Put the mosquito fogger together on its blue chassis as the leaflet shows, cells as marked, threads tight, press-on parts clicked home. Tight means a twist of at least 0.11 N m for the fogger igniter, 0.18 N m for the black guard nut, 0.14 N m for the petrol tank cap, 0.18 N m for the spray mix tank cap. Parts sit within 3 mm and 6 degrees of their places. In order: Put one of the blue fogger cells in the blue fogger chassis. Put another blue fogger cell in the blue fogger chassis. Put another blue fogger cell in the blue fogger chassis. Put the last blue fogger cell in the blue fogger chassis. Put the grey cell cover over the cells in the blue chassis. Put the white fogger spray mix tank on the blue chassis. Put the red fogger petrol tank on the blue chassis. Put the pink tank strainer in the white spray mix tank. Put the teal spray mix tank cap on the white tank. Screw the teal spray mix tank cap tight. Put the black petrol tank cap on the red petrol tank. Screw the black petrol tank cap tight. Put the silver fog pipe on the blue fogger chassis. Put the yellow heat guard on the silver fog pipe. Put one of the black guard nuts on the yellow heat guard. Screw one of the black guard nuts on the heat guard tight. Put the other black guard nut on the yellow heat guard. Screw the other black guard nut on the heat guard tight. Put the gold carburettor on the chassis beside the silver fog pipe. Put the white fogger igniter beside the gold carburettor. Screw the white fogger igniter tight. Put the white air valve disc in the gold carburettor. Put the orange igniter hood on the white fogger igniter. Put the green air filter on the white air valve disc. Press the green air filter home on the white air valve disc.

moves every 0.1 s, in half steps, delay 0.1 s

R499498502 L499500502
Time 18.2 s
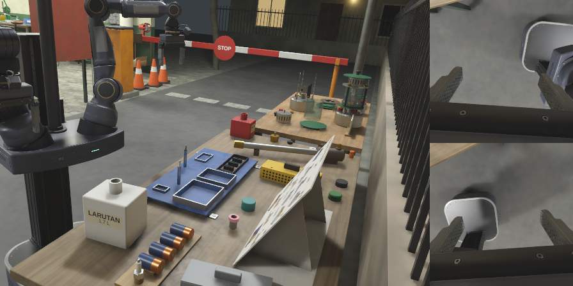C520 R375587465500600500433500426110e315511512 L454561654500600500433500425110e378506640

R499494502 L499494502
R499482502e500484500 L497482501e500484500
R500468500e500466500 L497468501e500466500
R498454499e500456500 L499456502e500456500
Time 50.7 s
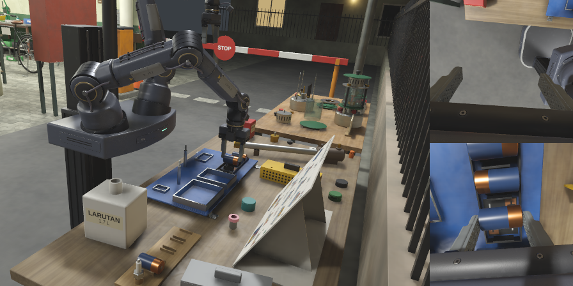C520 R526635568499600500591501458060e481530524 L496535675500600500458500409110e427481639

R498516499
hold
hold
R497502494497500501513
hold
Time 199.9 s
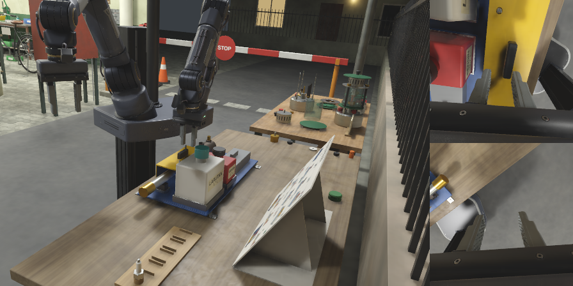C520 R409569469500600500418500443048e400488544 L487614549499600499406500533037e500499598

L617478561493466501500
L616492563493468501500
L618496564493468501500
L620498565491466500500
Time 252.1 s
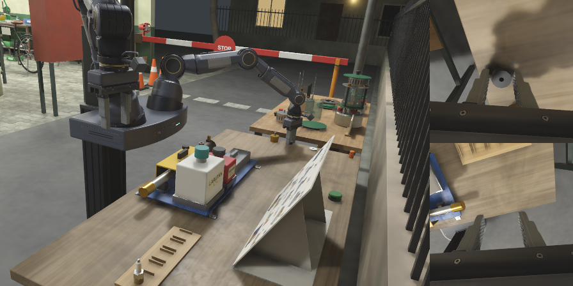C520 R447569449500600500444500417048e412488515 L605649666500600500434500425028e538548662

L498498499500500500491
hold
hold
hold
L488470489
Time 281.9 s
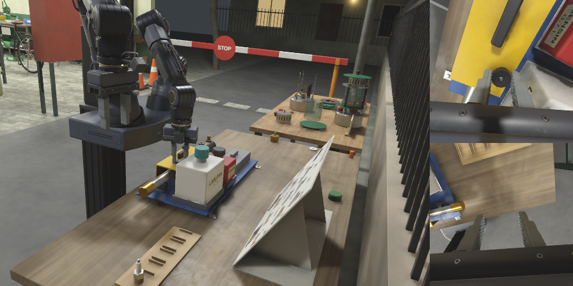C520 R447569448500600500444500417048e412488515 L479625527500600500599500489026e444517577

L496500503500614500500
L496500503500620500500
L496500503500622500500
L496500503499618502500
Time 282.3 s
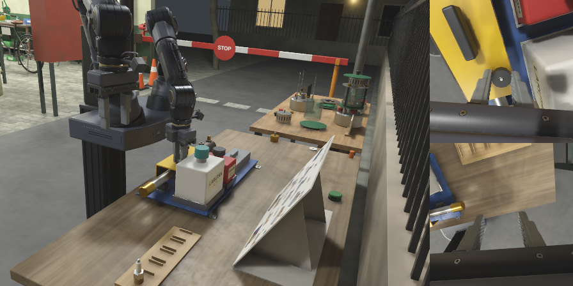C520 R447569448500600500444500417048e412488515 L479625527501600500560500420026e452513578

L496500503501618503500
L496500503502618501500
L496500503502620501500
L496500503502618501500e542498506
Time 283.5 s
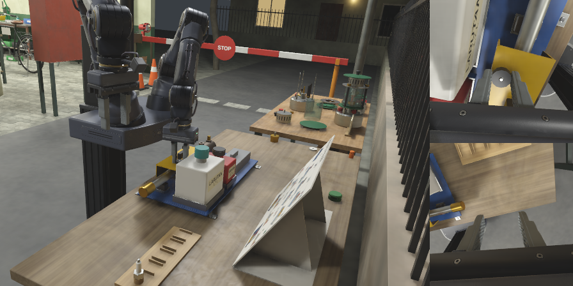C520 R447569448500600500444500417048e412488515 L479625527501600500406500535026e482512584

L495500502499620502500
L495500502501620503500
L495500502501622503500
L495500502501620503500
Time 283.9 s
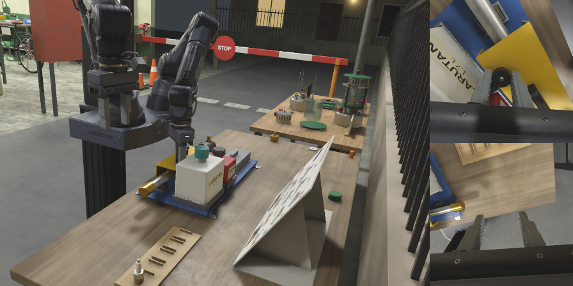C520 R447569448500600500444500417048e412488515 L479625527501600500455500589026e490516585

L495500502501618503500
L495500502501620503500
L495500502501618503500
L495500502500620500500
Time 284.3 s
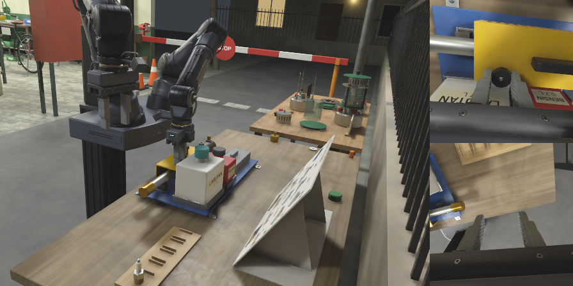C520 R447569448500600500444500417048e412488515 L479625527500600500539500592026e499520587

L495500502500620500500
L495500502499620502500
L495498502501618503500
L495498502501612503500
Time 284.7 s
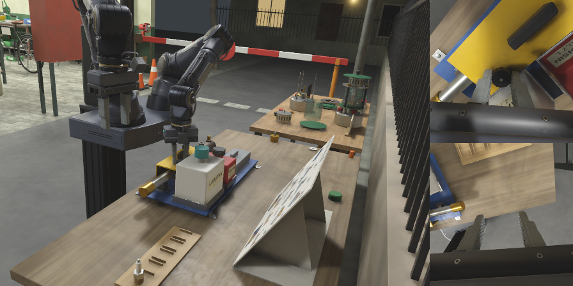C520 R447569448500600500444500417048e412488515 L479625527501600500598499520026e505526588

L495498502499572502500
hold
L496498503499506502500
hold
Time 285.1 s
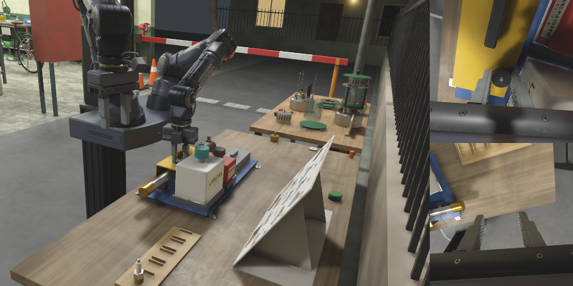C520 R447569448500600500444500417048e412488515 L479625527501600500597499478026e508529589

hold
L496498503499500502515
hold
hold
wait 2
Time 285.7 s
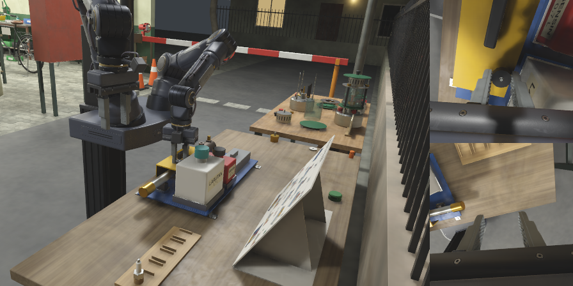C520 R447569448500600500444500417048e412488515 L479625527500600500597500477033e508529589

hold
L499500502500492500500
L499500502500454500500
L499498502500412500500
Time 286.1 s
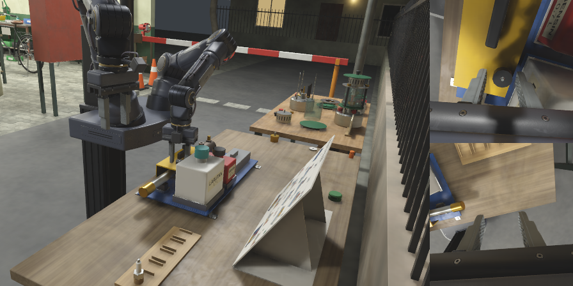C520 R447569448500600500444500417048e412488515 L479625527500600500598500479041e508529589

L499496502500388500500
L499498502500384500500
L499500502500388500500
L499498502501386498500
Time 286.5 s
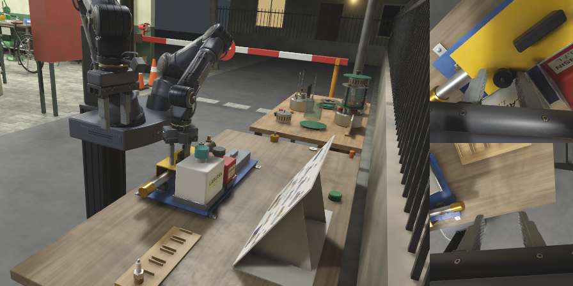C520 R447569448500600500444500417048e412488515 L479625527500600500587500549041e503524588

L498498504501384498500
L498498504500388500500
L501498503498386499500
L501498503500394500491
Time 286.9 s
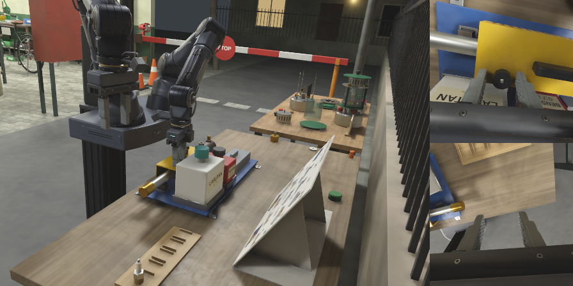C520 R447569448500600500444500417048e412488515 L478625527500600501532499595041e497519587

L499498502500432500500
L499498502500476500500
hold
L498498504500500500491
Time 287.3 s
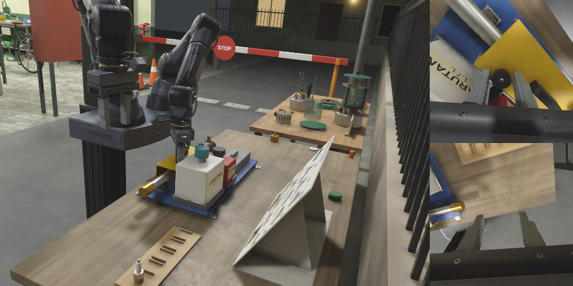C520 R447569448500600500444500417048e412488515 L479625527500600500471500596032e492517586

hold
L499498502500500500491
hold
L499498502500506500500
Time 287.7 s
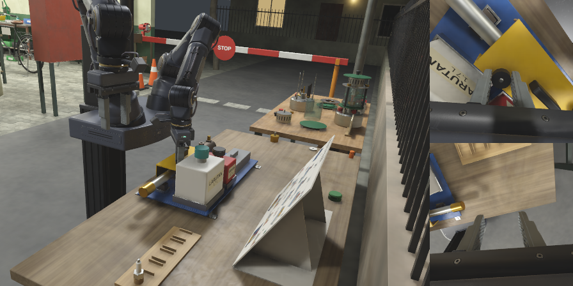C520 R447569448500600500444500417048e412488515 L479625527500600500471500596027e492517586

L498498504500538500500
L498498504500572500500
L499498502500590500500
L499498502500592500500
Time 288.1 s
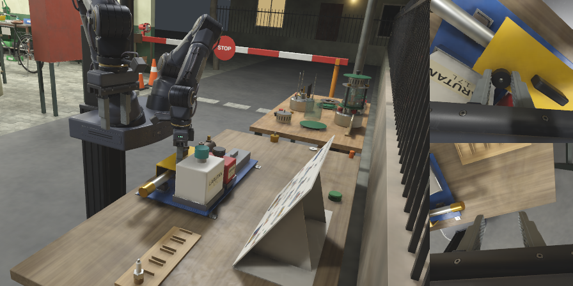C520 R447569448500600500444500417048e412488515 L479625527500600500497500600027e495518586

L499498502500590500500
L499498502500592500500
L497498501500594500500
L498498499499586502500
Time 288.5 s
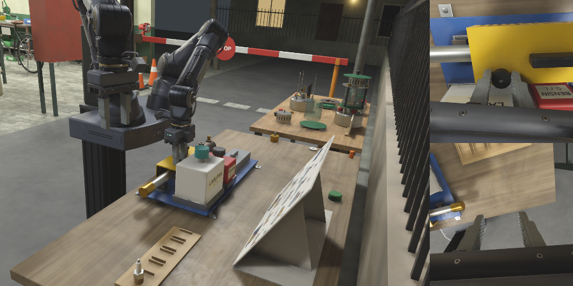C520 R447569448500600500444500417048e412488515 L479625527500600501559499580027e500522587

L498500499499556502500
L498500499497524501500
hold
L498500499498502499492
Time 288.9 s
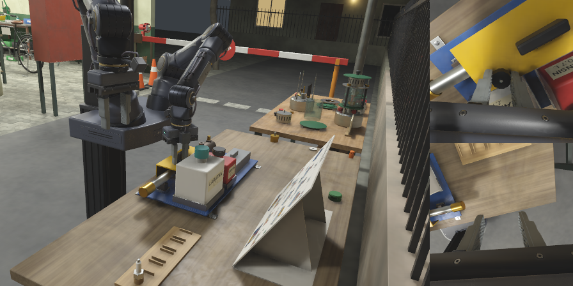C520 R447569448500600500444500417048e412488515 L479625527500600501586499550025e503524588

hold
L498500499500508500500
L498500499499540502500
L496500498497568501500
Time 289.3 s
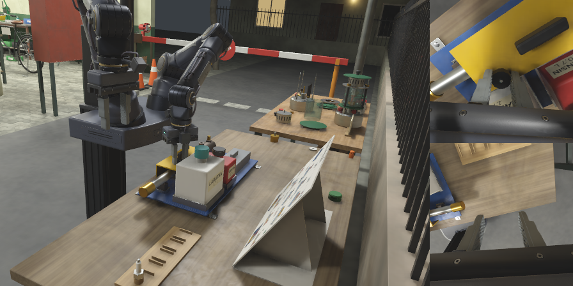C520 R447569448500600500444500417048e412488515 L479625527500600501589499546025e503524588

L496498498497556501500
hold
hold
hold
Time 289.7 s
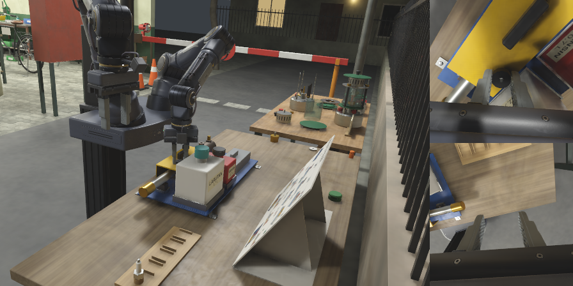C520 R447569448500600500444500417048e412488515 L479625527500600501598500519026e506526589

hold
hold
L496498500500504500516
hold
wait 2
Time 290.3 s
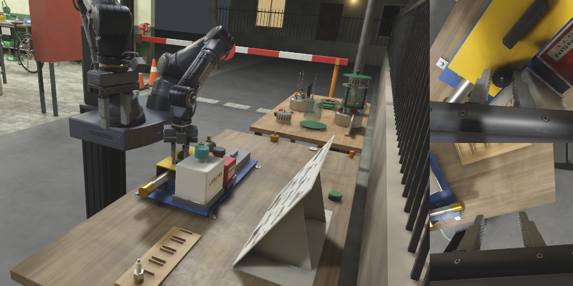C520 R447569448500600500444500417048e412488515 L479625527500600501598500518030e506526588

hold
hold
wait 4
L500500504
hold
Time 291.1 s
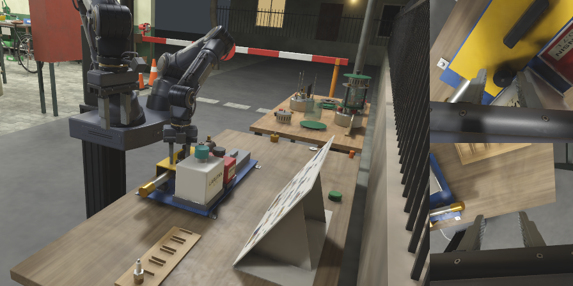C520 R447569448500600500444500417048e412488515 L479625527500600501599500517042e506527588

hold
hold
L502468505500496500526
L510436516500490500500
L532424546500480500500
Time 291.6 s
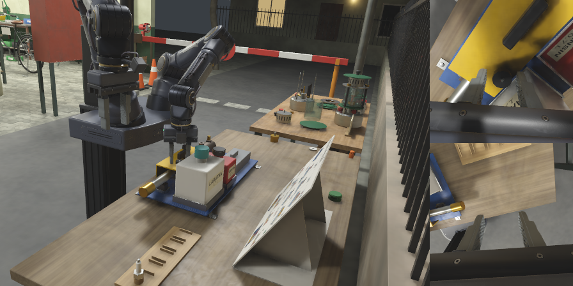C520 R447569448500600500444500417048e412488515 L479623527500600501598500518042e506525589

L553434580504470502500
L568450599504466502500
L574466609504466502500
L577478612505466503500
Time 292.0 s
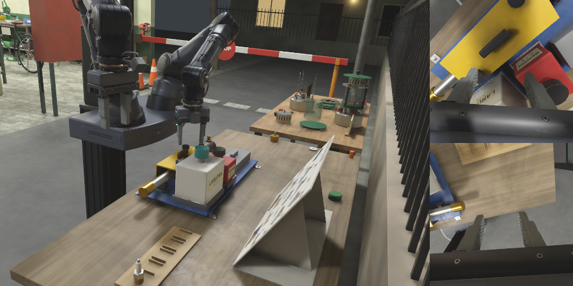C520 R447569448500600500444500417048e412488515 L489610541499600502593500536068e511513605

L577486612505466503500
L577490612505466503500
L577492612504466502500
L578496611504466502500
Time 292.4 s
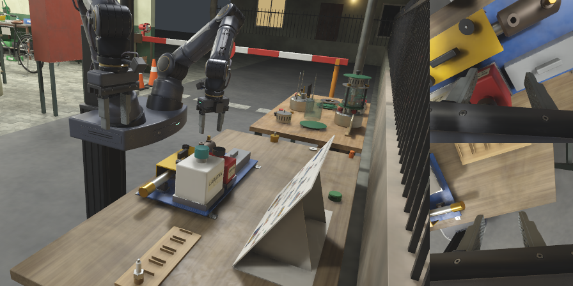C520 R447569448500600500444500417048e412488515 L503606561497600504583501556068e516506628

L577498612504466502500
L577498612505466503500
L576498610505468503500
L579498612503466504500
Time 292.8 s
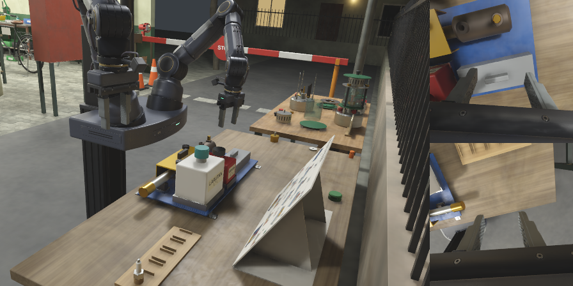C520 R447569448500600500444500417048e412488515 L522606587493600505564500576068e515502647

L576498610503466504500
L574500609503466504500
L576500610504466502500
L576502610504466502500
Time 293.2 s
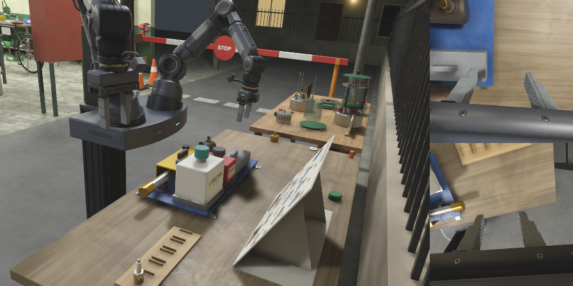C520 R447569448500600500444500417048e412488515 L539606611489599505543500590068e513501662

L578504611501466503500
L576508610501466503500
L575510607501468503500
L576516610501466503500
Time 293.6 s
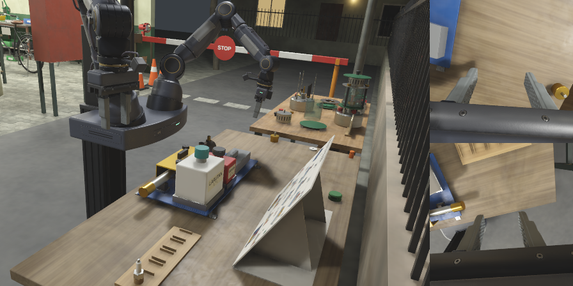C520 R447569449500600500444500417048e412488515 L555606634486599503519500598068e512504671

L575522607500466504500
L571532602500468504500
L571542601501466503500
L564560590501466503500
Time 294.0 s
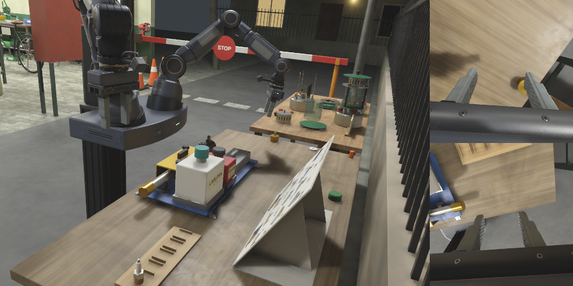C520 R447569449500600500444500417048e412488515 L572611656482598498494501600068e518513677

L551574574501468503500
L534576552501474503500
L516562522500482500500
L504536505
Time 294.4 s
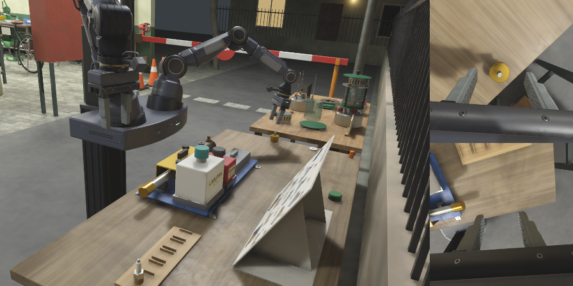C520 R447569449500600500444500417048e412488515 L583626672480598494472500596068e527530681

L500510500
L498498499500500500500
L498498499
hold
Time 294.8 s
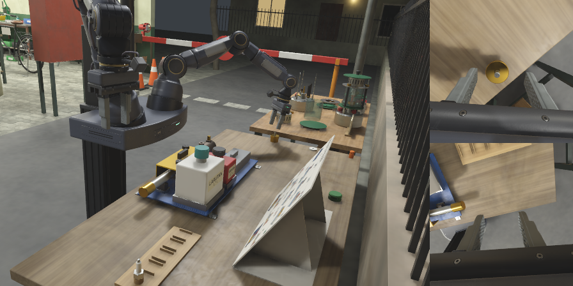C520 R447569449500600500444500417048e412488515 L584630673480598493468500595068e528533681

L500502500
L504522497
L510544494
L507556495
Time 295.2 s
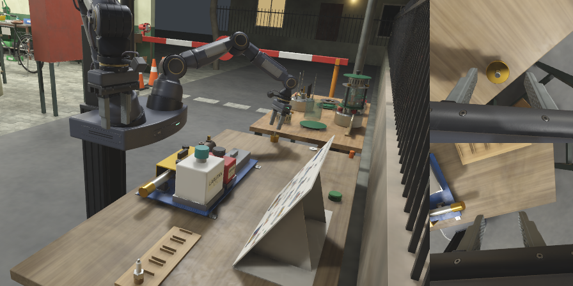C520 R447569449500600500444500417048e412488515 L584632673480598493468500595068e529535681

L504556497
L498544499
L497530501501500498491
L497514501
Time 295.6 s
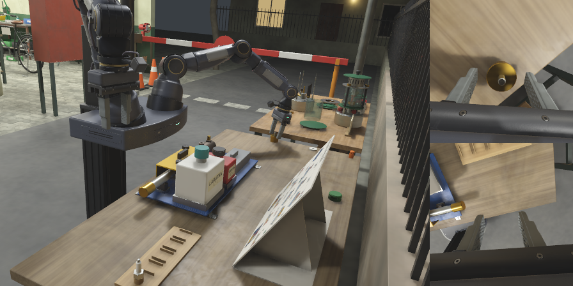C520 R447569449500600500444500417048e412488515 L586644672480598493468500595068e532543680

hold
hold
L497498501500500500491
hold
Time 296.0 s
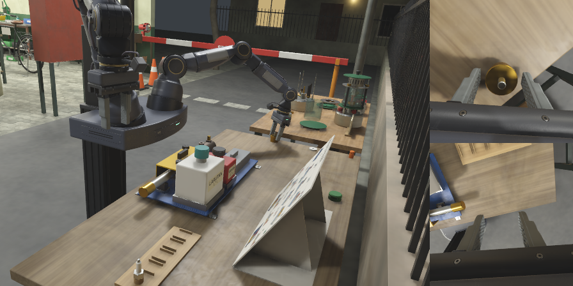C520 R447569449500600500444500417048e412488515 L586646672480598494468500595059e532544680

L498498499500500500491
hold
L500498500498500499491
hold
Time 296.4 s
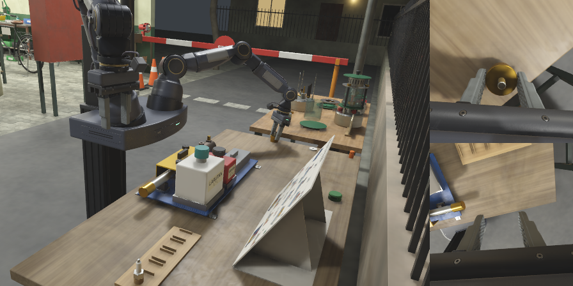C520 R447569449500600500444500417048e412488515 L586646672480598494468499595044e532544680

hold
L497498501
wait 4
L496498498
hold
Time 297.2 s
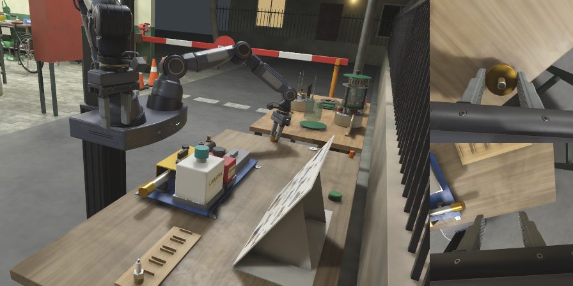C520 R447569449500600500444500417048e412488515 L586646672481598493468500595043e532544680

hold
hold
L490470493500502500500
L477442479500506500500
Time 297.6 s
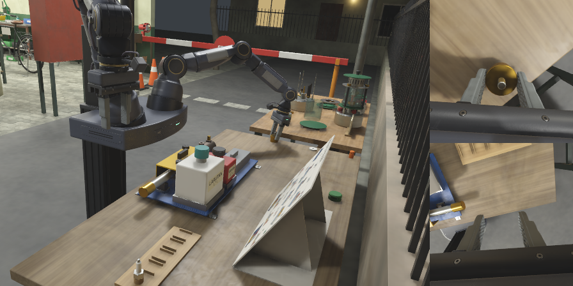C520 R447569449500600500444500417048e412488515 L585646672481598493468500595043e532544680

L452430454500510500500
L425436431500512500500
L411442420500514500500
L408450418500516500500
